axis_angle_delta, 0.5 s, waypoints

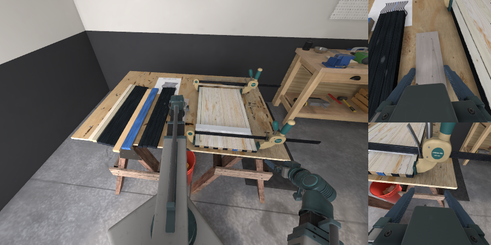R 585 89 44, 54 54 -64, 71 -70 0, 80. L 492 713 16, 46 47 -76, 71 -71 -1, 77. Camera 12 66 662, 44 57 -69, 79 -61 0

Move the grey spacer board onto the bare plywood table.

right position: 0.0 0.0 0.0; rotation: -0.55 0.75 0.37 0.1
left position: 0.0 0.0 0.0; gripper: 8.0
